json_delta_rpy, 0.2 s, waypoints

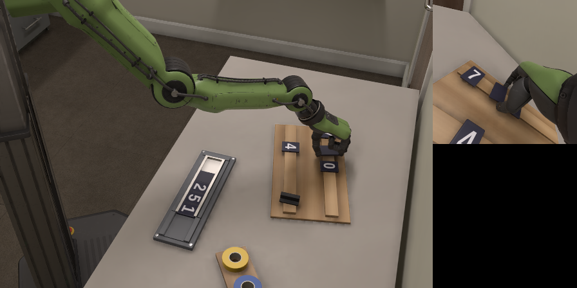R 653 -280 29, 2 0 -100, 96 -28 2, 26, tips 15 18 124, 15 74 125, 6 44 67, -10 40 59. Base. Camera 95 -1191 946, 21 73 -65, 96 -28 -1

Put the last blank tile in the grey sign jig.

{"arm": {"position": {"x": -3.1, "y": -0.4, "z": 23.9}, "rotation": {"roll": -0.5, "pitch": 0.1, "yaw": 0.0}, "grip": 0.11, "thumb": {"thumb_x": 0.8, "thumb_y": 6.1, "thumb_z": -0.6}, "index": {"index_x": 0.5, "index_y": -5.9, "index_z": -0.8}, "middle": {"middle_x": 0.0, "middle_y": 0.8, "middle_z": -0.9}, "ring": {"ring_x": 0.0, "ring_y": 0.8, "ring_z": -0.6}}}
